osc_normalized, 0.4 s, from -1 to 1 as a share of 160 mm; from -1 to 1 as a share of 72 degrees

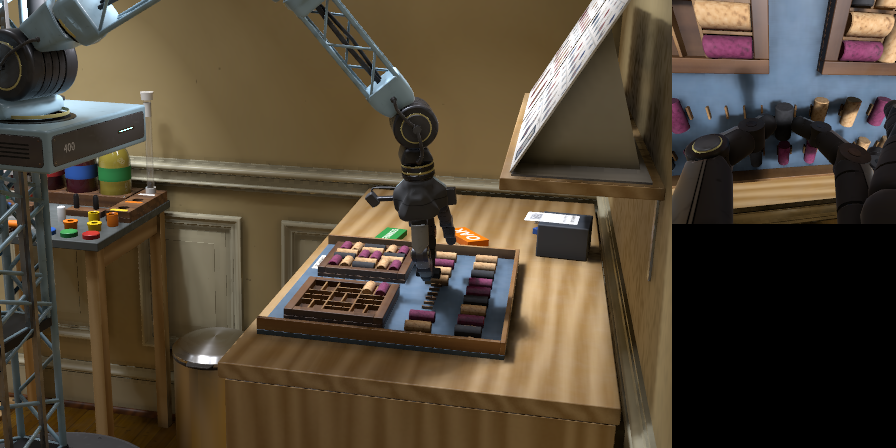R 829 115 70, 11 13 -99, -8 99 12, 16, tips 0 -21 176, 30 113 166, 0 18 177, -30 113 166. Camera 1170 -1504 616, -30 91 -27, 95 31 1

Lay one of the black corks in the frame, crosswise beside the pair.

[-0.360, -0.449, 0.074, 0.089, 0.072, -0.003, 0.99, 0.000, 0.000, 0.000, 0.000, 0.010, -0.008, 0.000, 0.000, 0.000, 0.000, -0.017, 0.007]
